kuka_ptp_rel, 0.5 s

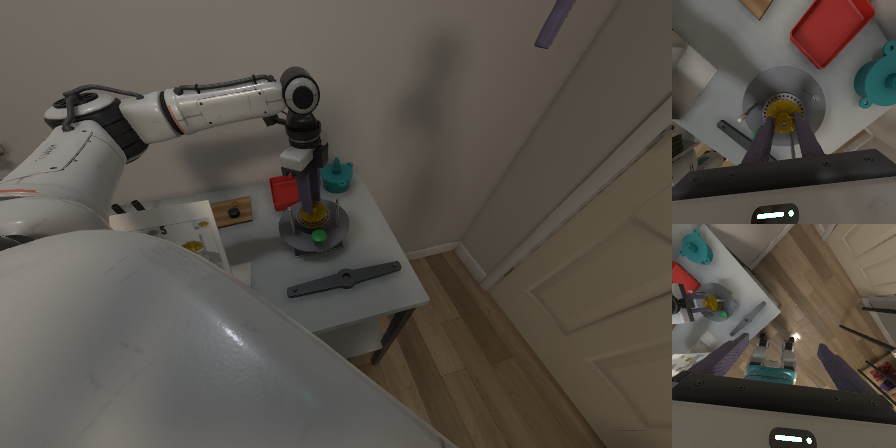R joints 147 -3 -124 46 153 -110 42, 439 -31 1335, 0 0 -100, 0 -100 0, 128. L joints 85 64 -82 102 89 -94 140, 451 343 972, 0 0 -100, 98 22 0, 37. Torso joints 397. Base. Head 35 48. Camera 135 45 1365, 55 38 -74, 57 -82 0

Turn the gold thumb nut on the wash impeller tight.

R: PTP_REL {A1 -0.07, A2 -0.05, A3 -0.02, A4 -0.23, A5 -0.02, A6 -0.12, A7 -0.09}
L: PTP_REL {A1 1.81, A2 -0.25, A3 -2.26, A4 -0.24, A5 0.59, A6 0.58, A7 10.99}
L: GRIP(13.9)
